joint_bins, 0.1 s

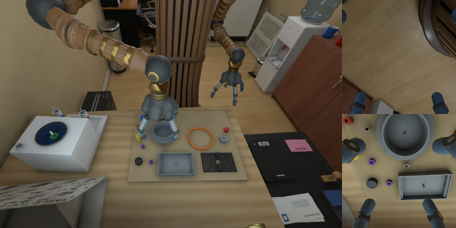R joints 40 79 -104 105 75 -80 26, 629 -134 934, 0 -1 -100, 74 68 -1, 140, tips 0 -80 179, 79 0 179, 0 80 179, -79 0 179. L joints 0 -46 9 138 0 -92 96, 201 323 751, 0 11 -99, 20 -97 -10, 195, tips 0 110 179, 110 0 179, 0 -110 179, -110 0 179. Torso joints 422. Base. Camera 1036 -111 1492, -65 4 -76, 1 100 4

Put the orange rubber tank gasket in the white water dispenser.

119 125 128 125 126 128 134 183 128 128 128 128 128 128 128 128 128 128 128 128 128 128 128 128 128 128 128 255 128 128 128 128 128 128 128 128 128 128 128 128 128 128 128 128
